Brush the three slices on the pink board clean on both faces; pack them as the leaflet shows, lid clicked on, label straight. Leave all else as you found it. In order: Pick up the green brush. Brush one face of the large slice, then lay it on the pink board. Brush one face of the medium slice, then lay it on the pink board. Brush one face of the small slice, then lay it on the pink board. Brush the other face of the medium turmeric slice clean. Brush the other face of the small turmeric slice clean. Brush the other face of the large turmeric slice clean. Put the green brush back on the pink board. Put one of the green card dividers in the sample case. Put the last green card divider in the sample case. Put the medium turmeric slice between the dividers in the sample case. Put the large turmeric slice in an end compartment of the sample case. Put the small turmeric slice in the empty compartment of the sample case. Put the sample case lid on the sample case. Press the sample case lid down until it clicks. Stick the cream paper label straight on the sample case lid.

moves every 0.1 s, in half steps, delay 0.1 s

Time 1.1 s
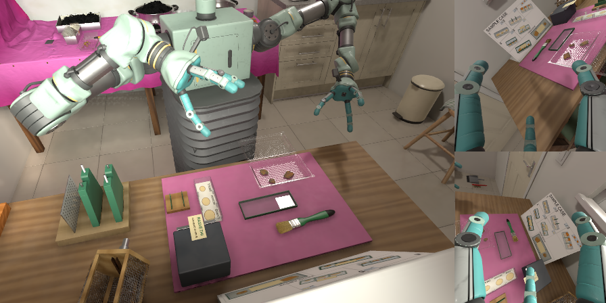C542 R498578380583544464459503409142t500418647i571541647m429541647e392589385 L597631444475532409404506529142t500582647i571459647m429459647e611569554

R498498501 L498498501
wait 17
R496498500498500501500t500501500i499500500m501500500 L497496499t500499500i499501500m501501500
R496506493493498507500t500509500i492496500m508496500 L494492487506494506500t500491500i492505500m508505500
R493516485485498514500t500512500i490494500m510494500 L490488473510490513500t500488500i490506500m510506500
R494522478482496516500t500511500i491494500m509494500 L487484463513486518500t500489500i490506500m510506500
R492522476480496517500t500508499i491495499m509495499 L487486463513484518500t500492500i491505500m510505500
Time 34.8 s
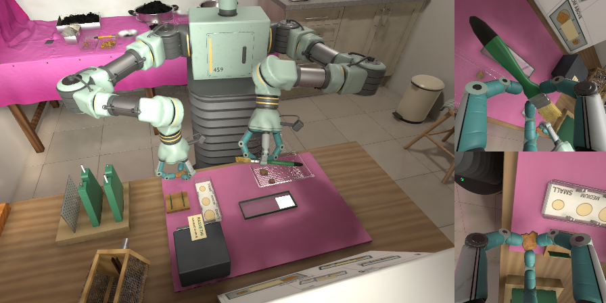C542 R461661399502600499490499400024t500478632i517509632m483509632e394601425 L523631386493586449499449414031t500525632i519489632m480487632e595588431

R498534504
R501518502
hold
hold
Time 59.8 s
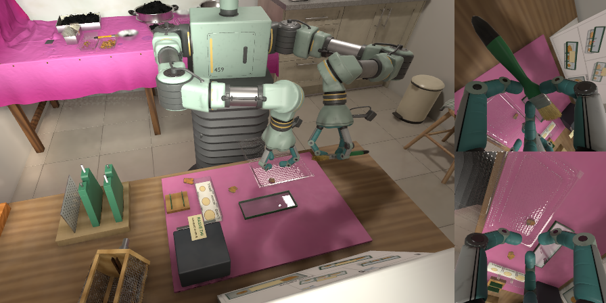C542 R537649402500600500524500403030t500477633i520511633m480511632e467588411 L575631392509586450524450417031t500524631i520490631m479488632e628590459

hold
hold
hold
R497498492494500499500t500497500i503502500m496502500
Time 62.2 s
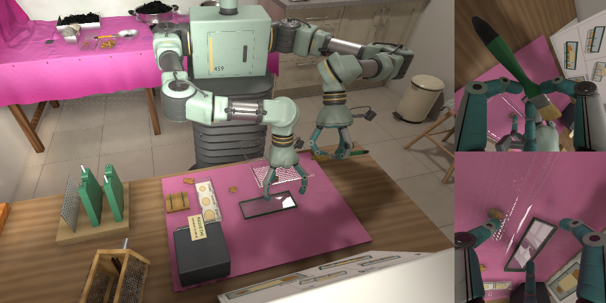C542 R541659389506596473523473407108t500438647i553531647m447531647e468596411 L575631392509586450524450417031t500524631i520490631m479488632e628590459

R512496516
R507494512
R501490506
R498480501
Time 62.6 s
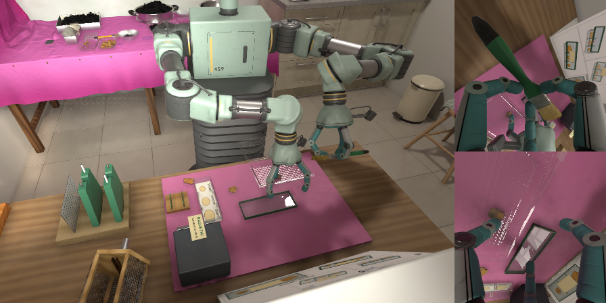C542 R543659391506596473523473407108t500438647i553531647m447531647e469595412 L575631392509586450524450417031t500524631i520490631m479488632e628590459

R497468499
R496454500
R497448502 Lt500494498m503505498
R497460502
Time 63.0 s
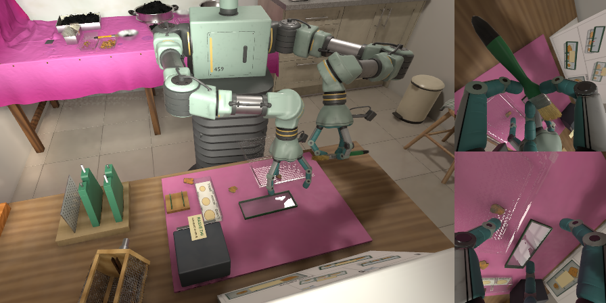C542 R543653391507596473523473407108t500438647i553531647m447531647e469591411 L575631392509586450524450417031t500524631i520490631m479488632e628590459

hold
hold
hold
hold
hold
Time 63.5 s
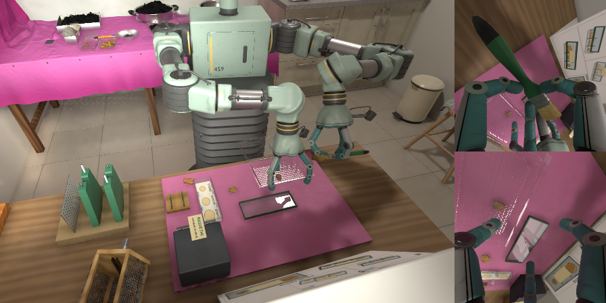C542 R543650391506596474523473407108t500438647i553531647m447531647e469589411 L575631392509586450524450417031t500524632i520490632m479487632e628590459

R499490506t500510500i493495500m507496500
R498486508503500501500t500514500i489494500m510494500
R499484514506500501500i489494500m510494500
R498488520508500502500i489494500m510494500
R498492527511500503500i490494495m510494496
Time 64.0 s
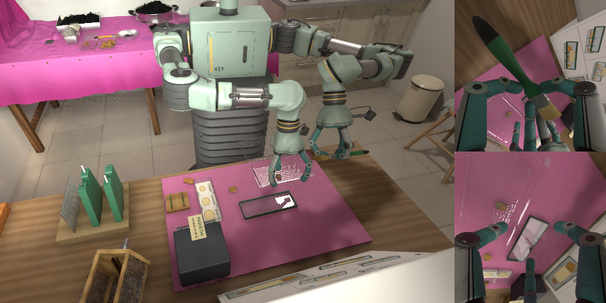C542 R543649392506597476523475406082t500451647i542525647m457525647e470587411 L575631392509586450524450417031t500524632i520490632m479487632e628590459

R497496530514500503500t500502500i490494492m510494493
R498502534515500502500t500507496i489493487m511494488
R499506533515500502500t500511491i490494490m511494489
R499510536517500504500t500512490i490494494m510494493
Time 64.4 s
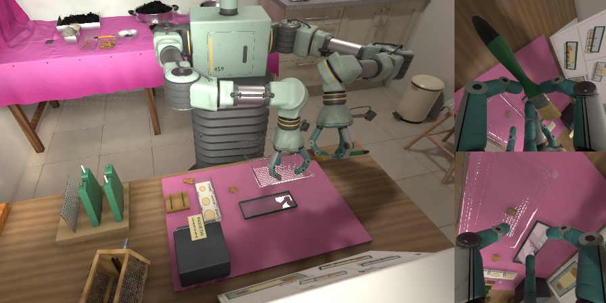C542 R543649398504599484523484404056t500458643i529516635m471517636e470588412 L575631392509586450524450417031t500524632i520490632m479487632e628590459

R499512536517500504500t500513490i495497498m508495497
R498512534515500505500t500510493i496498499m503498499
R498510532514500503500t500507496i497498499m503498499e508522502 Le501502497
R498508527511500503500t500505499
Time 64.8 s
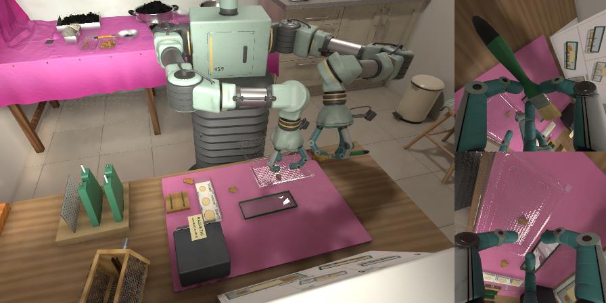C542 R543651404501600493524493403038t500472633i523513633m477513633e472590412 L575631392509586450524450417031t500524632i520490632m479487632e628590459

R499508524510500501500t500495503i498499499m503498499
R497506518508500502500t500498501i495497498m506497498
R498504515t500503499i499500500m501500500
R496502509506500501500i500500501m499501501
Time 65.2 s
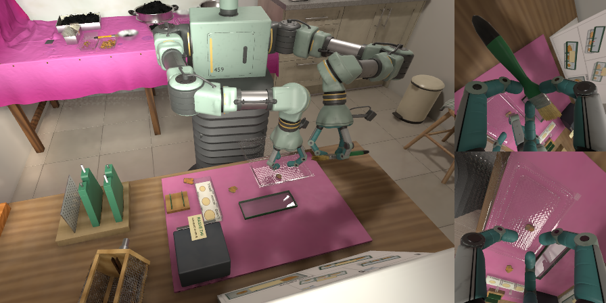C542 R543653407500600499524499403032t500471634i519511631m482511631e473592412 L575631392509586450524450417031t500524632i520490632m479487632e628590459

hold
hold
hold
R502496499498510497500t500492500i508505501m492504501
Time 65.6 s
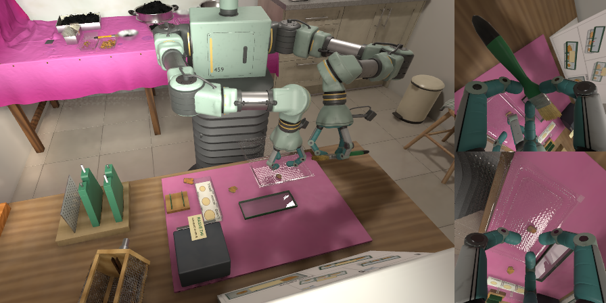C542 R543653408500600501524501403032t500476633i520512633m479512633e473592412 L575631392509586450524450417031t500524632i520490632m479487632e628590459

R507494496499518494500t500489506i515509511m485508511
R514494492498530489500t500478513i521512513m479512513
R515494491500536488500t500473512i524514511m476514511
R517494489501542486500t500475508i521512505m480512505
